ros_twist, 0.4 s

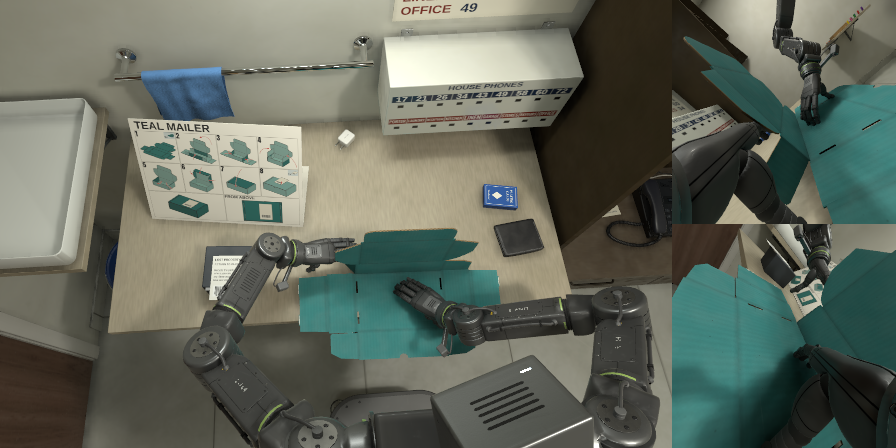R 386 -43 798, 15 2 -99, 68 72 11, 81, tips 13 -32 88, 18 110 89, 7 114 89, -11 111 87, -26 105 70. L 499 161 864, 2 -39 -92, -6 92 -39, 81, tips 13 31 89, 18 -112 88, 3 -111 91, -11 -110 88, -26 -106 69. Base. Camera 110 181 2052, 39 -2 -92, -7 -100 -1

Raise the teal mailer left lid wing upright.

right_twist: {linear: {x: -0.004, y: -0.003, z: 0.001}, angular: {x: -0.12, y: 0.24, z: 0.01}}
right_gripper: {position: 0.081}
right_thumb: {thumb_x: 0.000, thumb_y: 0.000, thumb_z: 0.000}
right_index: {index_x: -0.002, index_y: 0.000, index_z: 0.001}
right_middle: {middle_x: -0.001, middle_y: -0.008, middle_z: 0.004}
right_ring: {ring_x: 0.000, ring_y: 0.000, ring_z: 0.000}
right_little: {little_x: 0.000, little_y: 0.000, little_z: 0.000}
left_twist: {linear: {x: -0.015, y: 0.023, z: -0.001}, angular: {x: 0.09, y: 0.01, z: 0.02}}
left_gripper: {position: 0.081}
left_thumb: {thumb_x: 0.000, thumb_y: 0.000, thumb_z: 0.000}
left_index: {index_x: 0.000, index_y: 0.000, index_z: 0.000}
left_middle: {middle_x: 0.000, middle_y: 0.000, middle_z: 0.000}
left_ring: {ring_x: 0.000, ring_y: 0.000, ring_z: 0.000}
left_little: {little_x: 0.000, little_y: 0.000, little_z: 0.000}
cmd_vel: {linear: {x: 0.000, y: 0.000}, angular: {z: 0.000}}
